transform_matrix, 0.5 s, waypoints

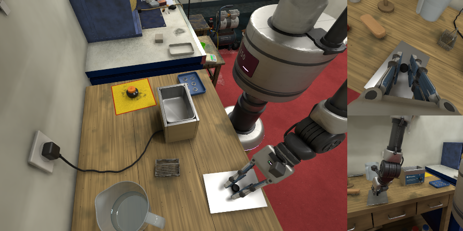R 382 462 44, 69 19 -70, 26 -96 0, 22. Camera 588 541 595, -12 -56 -82, -98 21 0
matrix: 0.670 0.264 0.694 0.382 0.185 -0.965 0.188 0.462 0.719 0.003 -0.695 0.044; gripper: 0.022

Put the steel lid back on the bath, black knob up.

matrix: 0.689 0.052 0.723 0.391 0.038 -0.999 0.036 0.441 0.724 0.002 -0.690 0.150; gripper: 0.000
